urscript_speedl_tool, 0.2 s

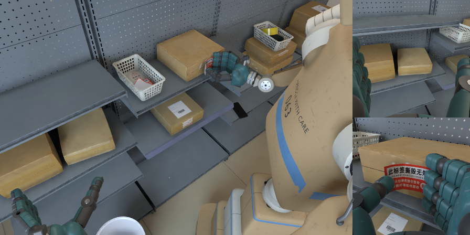R 203 751 993, -87 2 49, 49 -6 87, 51, tips 0 -43 179, 43 33 183, 14 33 183, -14 33 183, -43 33 183. L -296 637 272, -30 12 95, 95 -3 30, 156, tips 0 97 180, 43 -93 183, 14 -93 183, -14 -93 183, -43 -93 183. Camera 1174, 1 76 65, 100 -2 0

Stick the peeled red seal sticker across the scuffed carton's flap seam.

speedl(in_tool([0.002, 0.003, 0.011, 0.00, 0.00, 0.00]), a=5) # right
rq_move(172) # right
set_thumb([0.000, 0.000, 0.000]) # right
set_index([0.000, 0.000, 0.000]) # right
set_middle([0.000, 0.000, 0.000]) # right
set_ring([0.000, 0.000, 0.000]) # right
set_little([0.000, 0.000, 0.000]) # right
speedl(in_tool([0.000, 0.001, -0.003, 0.00, 0.00, 0.00]), a=5) # left
rq_move(0) # left
set_thumb([0.000, 0.000, 0.000]) # left
set_index([0.000, 0.000, 0.000]) # left
set_middle([0.000, 0.000, 0.000]) # left
set_ring([0.000, 0.000, 0.000]) # left
set_little([0.000, 0.000, 0.000]) # left
